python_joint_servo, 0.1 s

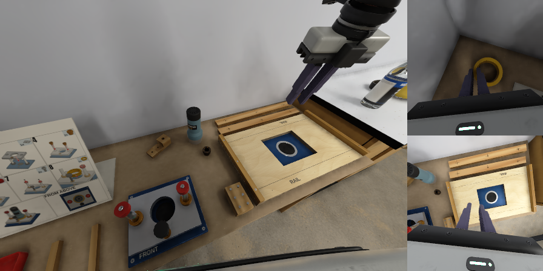R joints 123 59 -98 103 102 -98 49, 465 -311 300, 21 -1 -98, -9 -100 0, 24. L joints 78 78 -115 28 129 -44 -16, 370 868 32, 35 32 -88, 68 -73 0, 11. Torso joints 385. Base. Head -6 47. Camera 149 -8 513, 68 -7 -73, -10 -99 0
right.servo_j([2.148, 1.036, -1.707, 1.798, 1.783, -1.716, 0.850])
right.gripper.move(0.024)
left.servo_j([1.369, 1.366, -2.000, 0.496, 2.258, -0.774, -0.277])
left.gripper.move(0.011)
torso.move(0.385)
base.move(0.000, 0.000, 0.000)
head.move(-0.103, 0.818)

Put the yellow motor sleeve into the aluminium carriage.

left.servo_j([1.384, 1.373, -2.003, 0.506, 2.241, -0.777, -0.268])
left.gripper.move(0.000)
